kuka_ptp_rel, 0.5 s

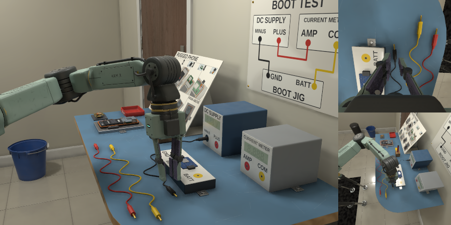R joints -52 94 78 112 -102 -93 26, 676 -67 50, 0 -14 -99, -100 -4 0, 20. Torso joints 574. Base. Camera 416 -742 408, 35 90 -27, 93 -37 -1

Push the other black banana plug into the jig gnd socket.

PTP_REL {A1 -0.30, A2 -1.85, A3 2.83, A4 1.37, A5 3.04, A6 2.19, A7 -3.08}
